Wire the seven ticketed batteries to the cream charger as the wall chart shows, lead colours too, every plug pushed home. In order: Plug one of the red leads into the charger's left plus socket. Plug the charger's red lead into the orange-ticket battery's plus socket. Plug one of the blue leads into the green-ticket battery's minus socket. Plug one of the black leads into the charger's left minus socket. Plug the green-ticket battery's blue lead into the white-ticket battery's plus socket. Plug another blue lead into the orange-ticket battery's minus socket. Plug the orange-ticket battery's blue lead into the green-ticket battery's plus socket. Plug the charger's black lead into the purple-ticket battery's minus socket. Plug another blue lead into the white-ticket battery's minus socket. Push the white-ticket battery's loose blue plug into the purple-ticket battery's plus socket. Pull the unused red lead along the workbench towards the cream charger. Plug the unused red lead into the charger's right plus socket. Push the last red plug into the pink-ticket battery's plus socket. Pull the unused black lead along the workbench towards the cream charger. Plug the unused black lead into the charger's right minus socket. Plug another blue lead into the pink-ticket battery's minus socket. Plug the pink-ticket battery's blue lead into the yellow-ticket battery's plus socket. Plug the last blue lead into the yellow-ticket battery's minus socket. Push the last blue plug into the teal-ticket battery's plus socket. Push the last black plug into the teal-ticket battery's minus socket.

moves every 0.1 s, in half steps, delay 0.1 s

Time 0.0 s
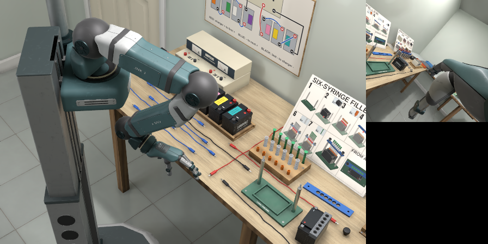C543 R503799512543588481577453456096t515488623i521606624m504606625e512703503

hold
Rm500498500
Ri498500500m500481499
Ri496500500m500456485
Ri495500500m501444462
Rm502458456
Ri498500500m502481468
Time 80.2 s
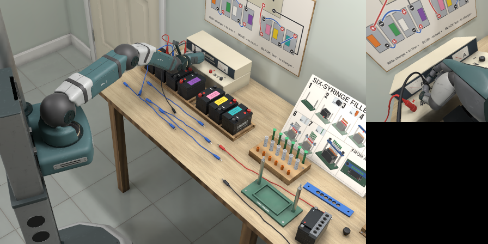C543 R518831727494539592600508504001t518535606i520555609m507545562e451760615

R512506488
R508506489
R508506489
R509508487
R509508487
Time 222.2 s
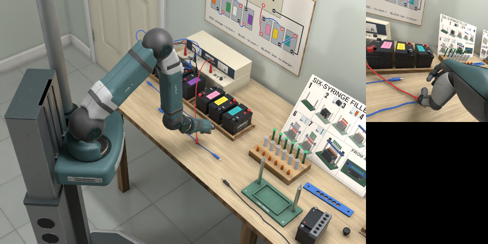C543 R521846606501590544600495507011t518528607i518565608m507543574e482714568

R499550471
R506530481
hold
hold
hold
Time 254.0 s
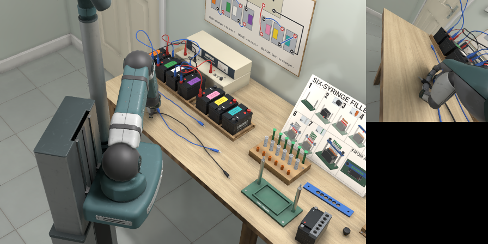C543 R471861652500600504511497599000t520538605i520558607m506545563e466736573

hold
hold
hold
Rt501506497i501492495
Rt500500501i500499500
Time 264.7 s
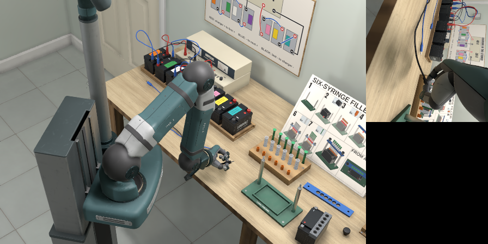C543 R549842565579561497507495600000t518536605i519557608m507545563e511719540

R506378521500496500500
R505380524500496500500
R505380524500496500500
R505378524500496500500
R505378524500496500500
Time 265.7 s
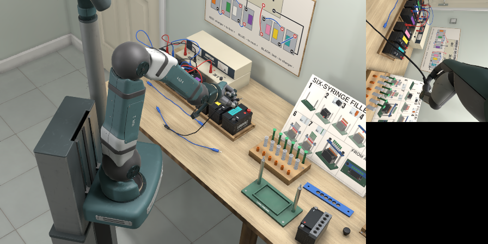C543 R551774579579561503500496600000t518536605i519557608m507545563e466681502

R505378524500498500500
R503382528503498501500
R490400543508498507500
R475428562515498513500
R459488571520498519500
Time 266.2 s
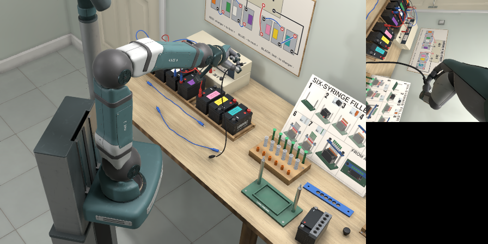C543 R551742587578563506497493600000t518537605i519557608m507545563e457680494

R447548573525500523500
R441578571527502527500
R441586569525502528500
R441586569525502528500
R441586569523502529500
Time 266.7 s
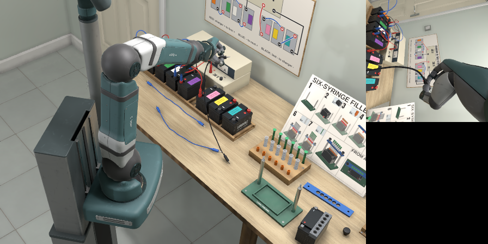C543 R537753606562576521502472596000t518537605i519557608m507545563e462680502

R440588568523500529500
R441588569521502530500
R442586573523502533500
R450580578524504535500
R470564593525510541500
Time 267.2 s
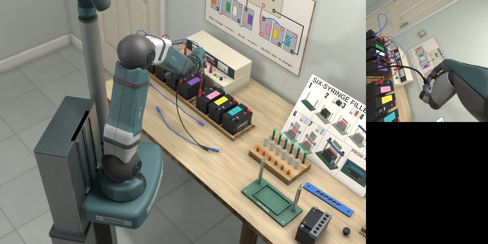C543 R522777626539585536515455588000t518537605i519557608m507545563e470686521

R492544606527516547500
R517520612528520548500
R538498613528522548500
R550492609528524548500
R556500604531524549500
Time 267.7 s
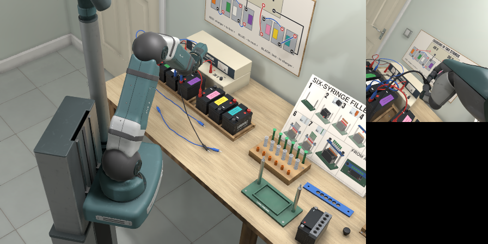C543 R521786655509585553549450571000t518537605i519557608m507545563e478699543

R560526595532526551500
R561556583532526551500
R560584562531526549500
R558604545532524547500
R555614535529522541500
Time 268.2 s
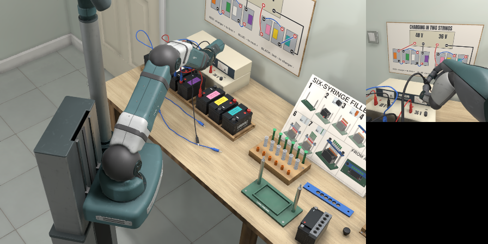C543 R534795681486566574584468544000t518537605i519557608m507545563e488723561

R551614531525518537500
R540606527519514529500
R532592524513508518500
R525572519508504507500
R517554512
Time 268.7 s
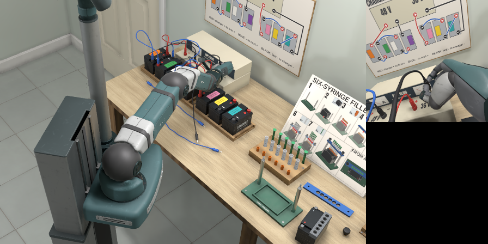C543 R544823691481546587596490527000t518537605i519557608m507545563e495758570

R511530504
hold
hold
R501500497500500500500
hold
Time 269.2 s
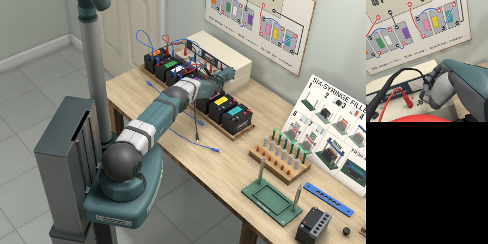C543 R547830693481545587596490526000t518537605i519557608m507545563e495769570

hold
hold
hold
hold
hold
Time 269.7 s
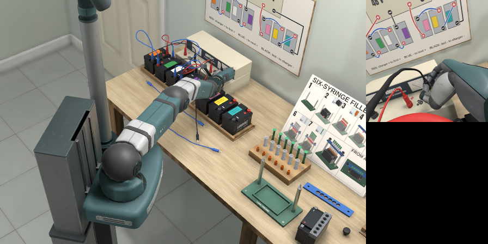C543 R547830693481545587596490526000t518537605i519557608m507545563e495769570

hold
hold
R501508497507502505500
R503514496512506512500
R503512496509504509500
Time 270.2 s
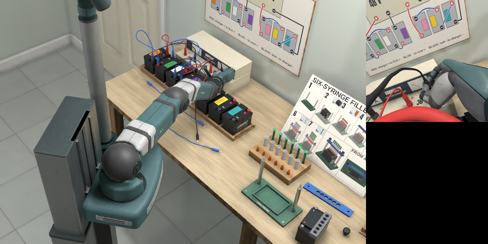C543 R547831693481541589597492524000t518537605i519557608m507545563e495770570

R501508497
R501506497
R500506500
R500506500
R500508500
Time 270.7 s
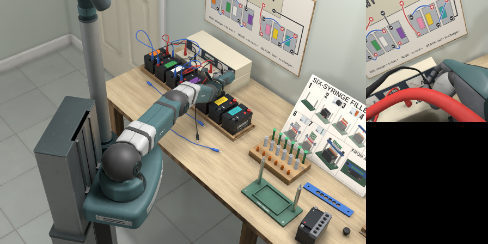C543 R547833693481538590597494523000t518537605i519557608m507545563e495773569

hold
hold
hold
hold
R499508498502500499500t502515492i504484489
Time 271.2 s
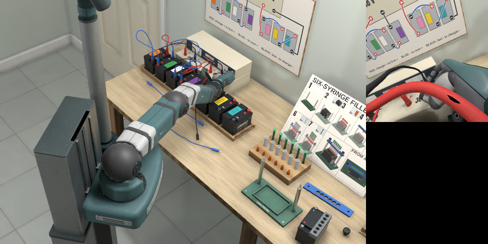C543 R547834693481538590597494523000t519536605i519557608m507545563e495775569

R499512498501500497500
R499514498
R497518499500500500500
R496520497
R496524497
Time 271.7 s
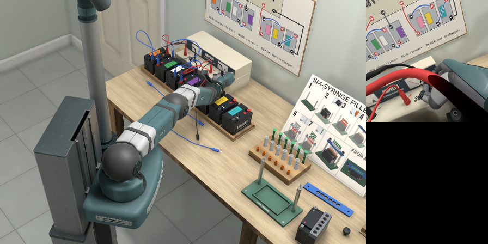C543 R547835693481537591597492523000t519536605i519557607m507545563e495777569

R496530497
R496536496497500504500
R496536496t500516491i503484490
hold
hold
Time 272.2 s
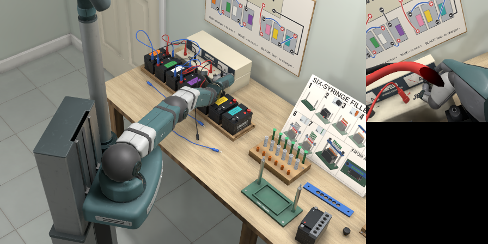C543 R547837693481539590597493523000t520537605i519557608m507545563e495779569

hold
R501512497500500500500t500512494i502487493
R502500499t500504498i500495498
R503498496t500499500i501500500
R501500497t501497501i501503500
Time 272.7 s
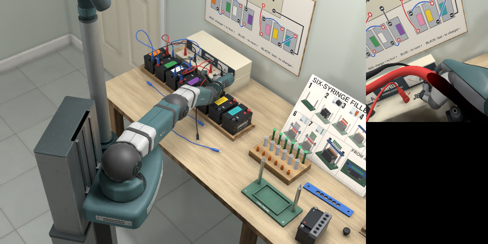C543 R547836693481540590597493524000t519536605i518558608m507545563e495778569

Rt501496501
hold
R503498492t500499499
R505496487500502500500t498505501i499500500m500499512
R504494485t498505501
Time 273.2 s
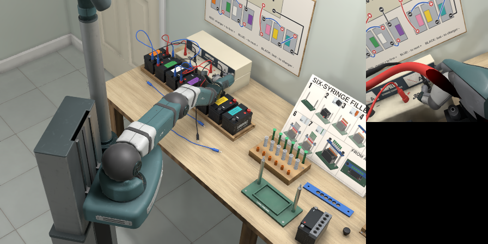C543 R547836692481539590597493523005t520533605i519561608m507545563e495776569

R502496486
R502498490t499502500
R501498493
Rt500501500
R500498496500500500500t500501500
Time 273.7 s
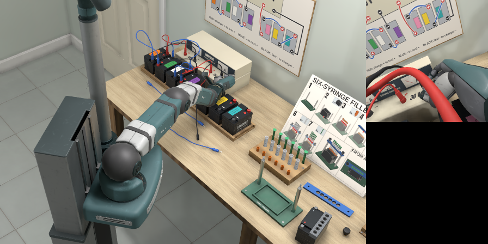C543 R548836689482539590597493522000t518538607i518561608m507544574e496770569

R503492483500502500500t500501500
R506484468t500503500
R507478456500504500500t500503500
R506476454500504500500t500503500
R506478462500504500500t500500499i500498499
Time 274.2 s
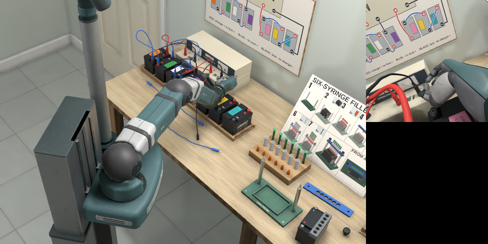C543 R549832681484539591598493520000t518541607i518561608m507544574e498761568

R506484471t501505496i501493497m500500498
R501492484t499502500i500495500m499500500
Ri500496501
R498500501t499500502i500497502m500500501
Ri500495500
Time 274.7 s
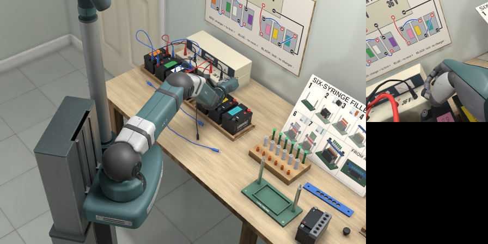C543 R550829676486539591598493518000t517543606i519556608m506543574e499752567

R500500496497500499500t501504498i501496498
R496498473489498492500t501507496i501494496m500500497
R491496446478496482500t501503498i501498498
R486492418465492475500m500500497
R483492397455488468500m500500497
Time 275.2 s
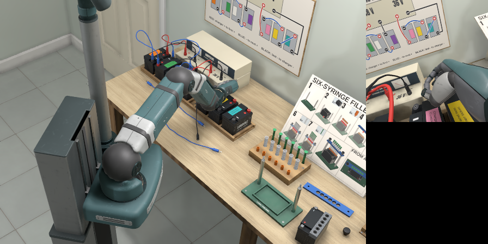C543 R549829667488551585597486522000t517543607i519554608m506544571e499746565

R480494387450484467500t500502499m500500497
R478498384446480468500i500498499
R479504385446478468500t500497499i500501499m499500500
R477514386447474470500t500490500i499508500m500500504
R478526388448472472500t500485501i498511500m500500505
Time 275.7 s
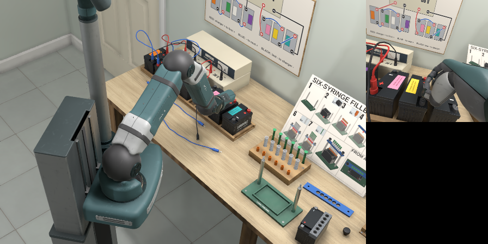C543 R545830635498585552584473548000t518542606i519555608m506544569e498721554

R479534390447470475500t500487502i498510500m500500505
R480538392449468478500m500500502
R483544393450468480500t500497499m500500501
R484552401454468483500
R486558418462470487500t500500499
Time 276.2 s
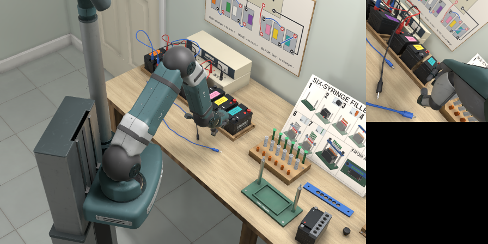C543 R541841603511599510559486579012t518528607i517566608m506543574e498712546

R491556451474480493500
R499548480487490497500i500499500
R500530496
hold
hold
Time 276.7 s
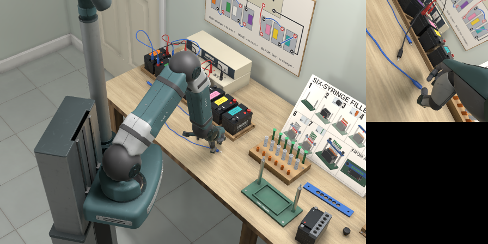C543 R539853594516599496548496588012t518528606i517566608m506543574e503718548

hold
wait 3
R502500499
R503498501
hold
hold
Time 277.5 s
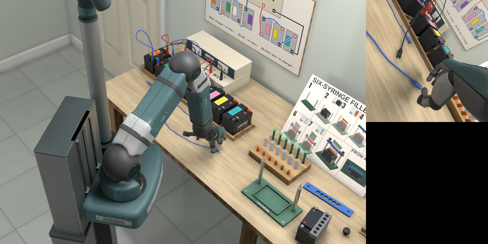C543 R540853594516599496548496588012t518528606i517566608m506543574e503718548

hold
R495520503500498500500t500502499i500498499
R490538507t500504499i501496499m500500498
R493540508t500501500i500499500m499500500
R496534504t500503499i500498499m500500499
R498520501500500500500t500503501i500496501m500500501
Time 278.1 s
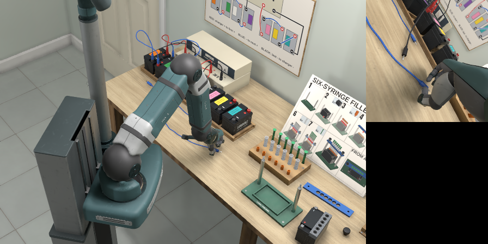C543 R538859595516599496547496588008t518530606i518563607m506543573e504723551

hold
Rt500503501
Rt500503501i500496501
Ri500495500
R499506498t500500501
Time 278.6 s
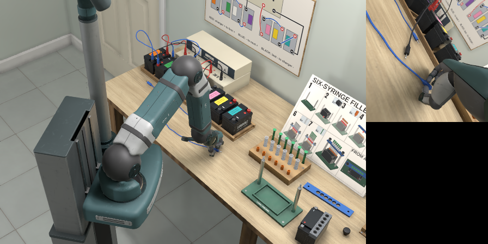C543 R538861596515599496547496588003t517534606i518559607m506543574e504725552

R499506498498500501500t500499500i500500499
Rt501502499i500498499m500500499
Rt501504498i501497498m500500497
hold
Rt501505498i501495498m500500497
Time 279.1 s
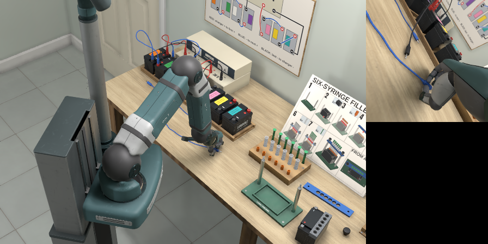C543 R538861596515599496547497588001t517535605i519558606m506543572e504725552

Rm500500497
Rm500500497
hold
Ri501495499m500500497
R499504498499498498500
R499504498495486489500
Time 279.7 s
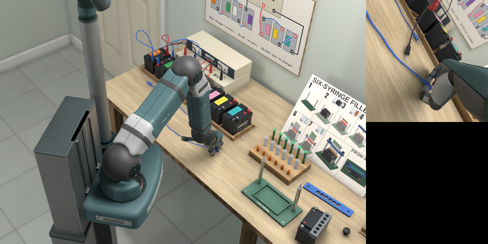C543 R538861596515599496547496588000t517535605i519557606m506543567e504725552

R499504498489472478500m500500497
R497504499487460469500
R497504499487454460500
R496504497489454454500m500501499
R498504496493456450500
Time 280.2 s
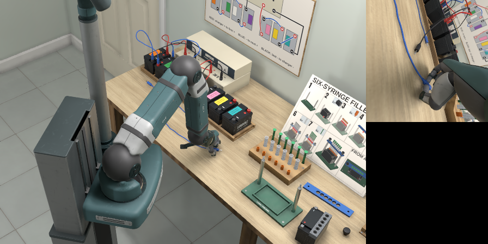C543 R539860596539592496520496598000t518535605i519557607m506543564e503726553

R498506496496464451500
R498506496499470453500
R498506496500478460500
R498506496501484470500
R501506497501492484500
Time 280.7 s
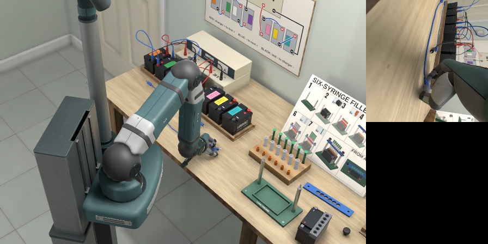C543 R539859596573567512487496599001t518535605i519557607m506544563e504734557

hold
hold
R501504497499500498500
hold
Rt501505498i501493497
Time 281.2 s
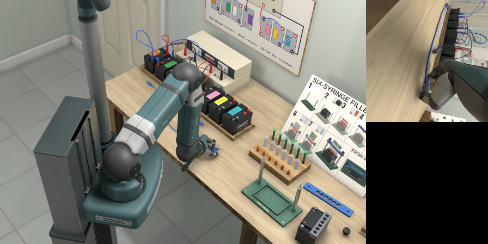C543 R539859596577561515484497599001t518535605i519557607m506544563e504736558

R502504499500500500500t502511495i502488494m500500501
R502500499t502515492i503485490
R499478498i502485490m500501500
R499450498t502516492i501484490
R504414504501502502500t502512494i502487493m500501499
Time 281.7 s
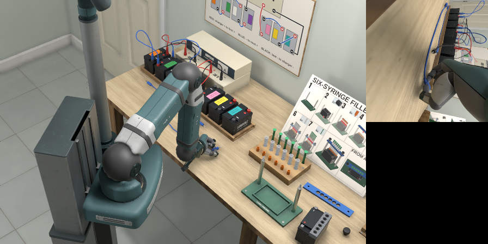C543 R540857596577562515484497599000t518536605i519557607m506545564e504734558

R510392511503504505500t501508497i501491496m500500498
R512382516505504506500t501507497i501492496m500500499
R513380518505504506500t501506497
R514378520505506506500t501507497
R515378522508506507500
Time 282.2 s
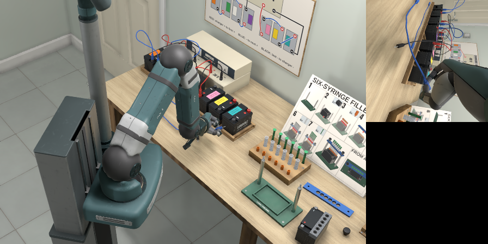C543 R542829600575564514487493599000t518536606i518557608m506545562e495709545

R515380522508506507500
R516380523506506508500
R515380526510508511500
R513388531513510513500
R507418550524514526500
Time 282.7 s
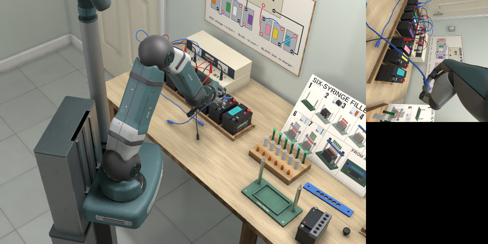C543 R545796606571569515494485599001t518535606i518557608m506545562e481691527

R499456570535520539500
R494498579538522546500t501508497
R489530577539522548500t501510496i502490494
R487546573541522547500t501512495i502488493
R486554571541522547500t502513493i503487491
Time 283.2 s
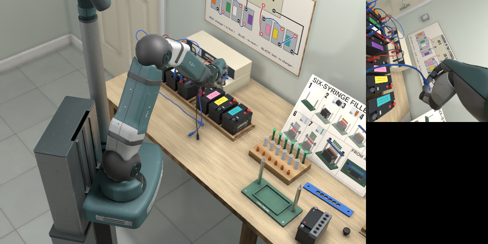C543 R544788624546585527522460589000t518536606i518557608m506545562e481692530

R487560569540522549500t502514492i502485490
R489566563540522549500t504516491i499485489
R492572555539522548500
R494574552538522550500
R499572552538522550500
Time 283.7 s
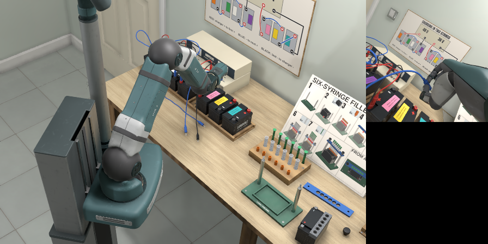C543 R540804643514584552561451563000t517536605i519556607m506545562e489707547

R501564557538520550500
R502552568538520550500
R502538577538518550500
R500534582536516549500
R500536578531514545500
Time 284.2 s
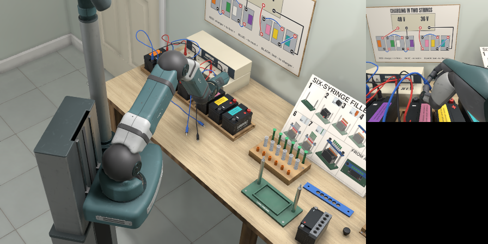C543 R539818662489562578590473534000t517536605i519556607m506545562e494728561

R502542548520508528500
R502544517510504511500
R503528501504502503500
R502510499t502513493i503487492
Rt501509496i502491495
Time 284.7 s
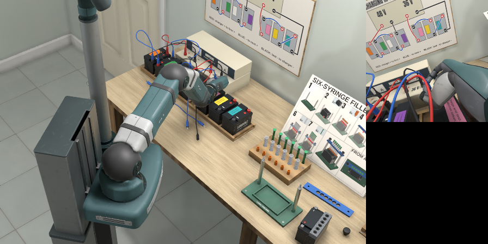C543 R538827674481545587596491525000t517536605i519556607m506545562e494744567

Rt501507497i501492496
hold
hold
R499490498
R499478498
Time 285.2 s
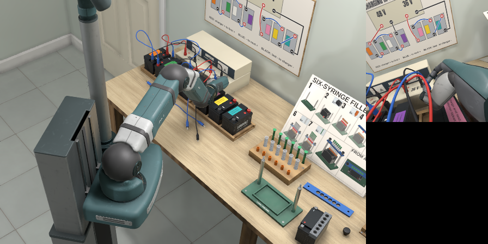C543 R539828674482545587596490525000t517535606i518557608m506545562e494744567

R500472500
R500472500
R500476500
R500476500
R500484500
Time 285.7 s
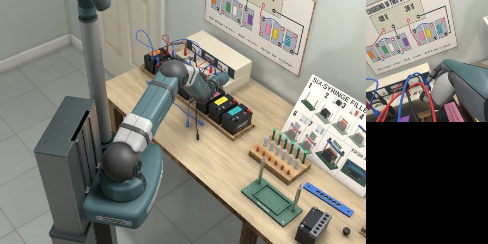C543 R539821674482545587596490525000t517535606i518556608m506545562e494739566

hold
hold
hold
R499512498500502504500
R499524498502502508500
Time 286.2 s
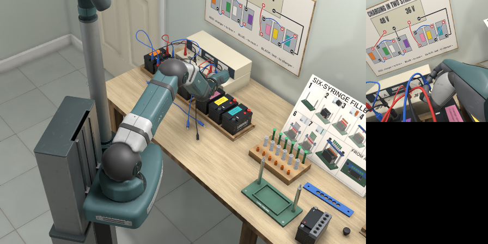C543 R539819674482545587596490525000t517535606i518556608m506545562e494738565

R500530500502502508500
R502530499502502508500
R502530499503504510500
R501528497504504507500
R502518499502502504500
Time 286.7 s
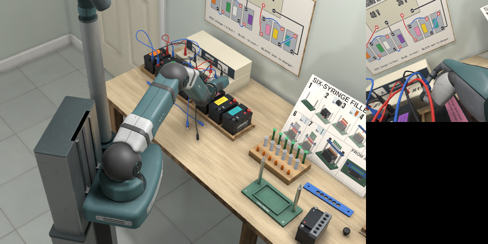C543 R539827674480542588597498523000t517535606i518556608m506545562e494743567

R502510499
R499506498
R499506498
R500506500
R500506500
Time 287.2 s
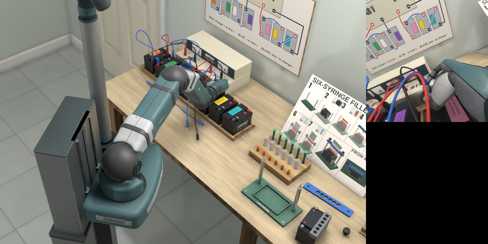C543 R539830674480541589598499522000t517535606i518557608m506545562e495746568

R499506498
Rt502510495i502490494
Rt502512494i503489493
R500502500t502513493i503487492
Rt502515492i501486491
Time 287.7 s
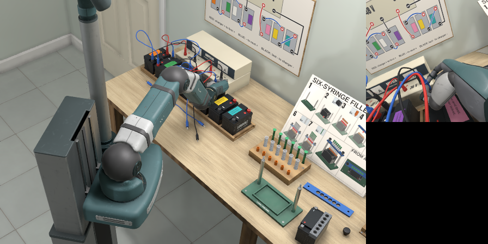C543 R539831674480541589598499522000t517536606i520556608m506545562e495747568

Rt501513494i497488493
Rt502514493i501486492
Rt503516491i503484490
Rt503517490i503484489
hold
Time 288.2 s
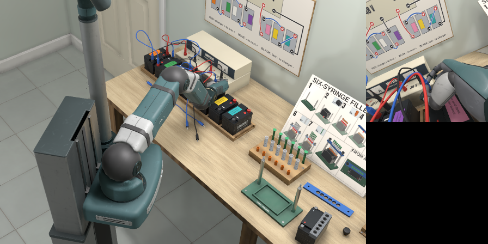C543 R539831674480541589598499522000t517536605i519556608m506545562e495747568

hold
Rt503517491
R499504498
R499506498502498495500
R499510498504498489500
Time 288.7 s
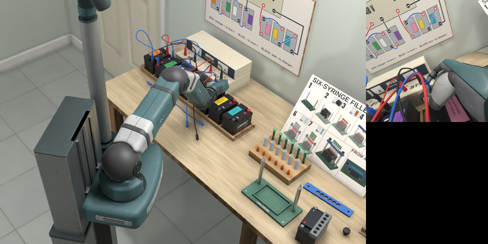C543 R539831674480541589598499522000t517536605i519556608m506545562e495747568

R498514496504498489500
R498518496503498487500
R499520498502498486500
R498524496501498488500
R498528496501498493500
